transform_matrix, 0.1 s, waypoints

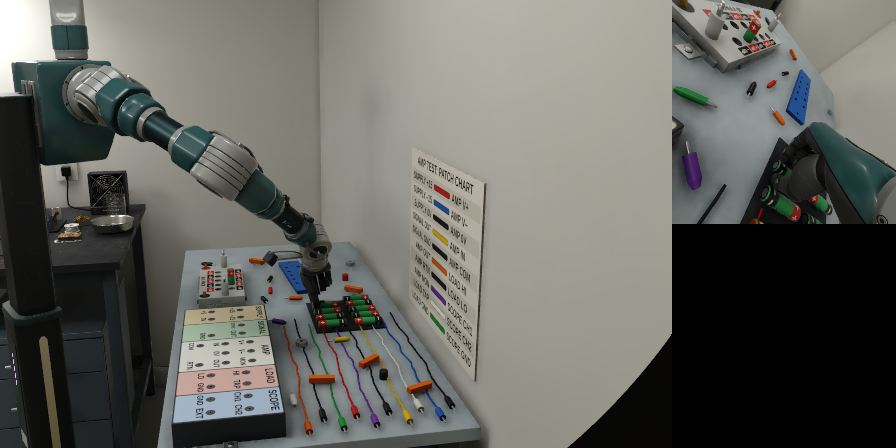R 468 -333 20, 15 -9 -98, 47 88 0, 7, tips 15 31 125, 16 61 127, 6 43 74, -10 40 66, -21 40 59. Base. Camera -447 -1554 627, 61 75 -26, 78 -63 -1
matrix: -0.870 0.469 0.151 0.468 0.462 0.883 -0.085 -0.333 -0.173 -0.004 -0.985 0.020; gripper: 0.007; thumb: 0.015 0.031 0.125; index: 0.016 0.061 0.127; middle: 0.006 0.043 0.074; ring: -0.010 0.040 0.066; little: -0.021 0.040 0.059
base: 0.000 0.000 0.000

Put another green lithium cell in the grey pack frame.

matrix: -0.864 0.481 0.151 0.468 0.474 0.877 -0.082 -0.334 -0.172 0.001 -0.985 0.019; gripper: 0.003; thumb: 0.016 0.033 0.124; index: 0.016 0.058 0.124; little: -0.022 0.039 0.058
base: 0.000 0.001 -0.001
